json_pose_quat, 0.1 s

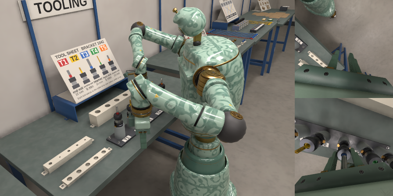R 365 -46 965, 0 0 -100, -17 -99 0, 41. L 368 456 1064, 0 0 -100, 0 100 0, 30. Base. Camera 367 1116 1602, -2 -88 -48, -100 5 -4
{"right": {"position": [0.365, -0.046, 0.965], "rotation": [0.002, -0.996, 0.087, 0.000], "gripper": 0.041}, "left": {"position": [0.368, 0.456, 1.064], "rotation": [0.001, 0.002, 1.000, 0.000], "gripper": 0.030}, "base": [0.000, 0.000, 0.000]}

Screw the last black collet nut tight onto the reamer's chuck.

{"right": {"position": [0.364, -0.045, 0.964], "rotation": [-0.003, -0.953, 0.304, 0.000], "gripper": 0.000}}
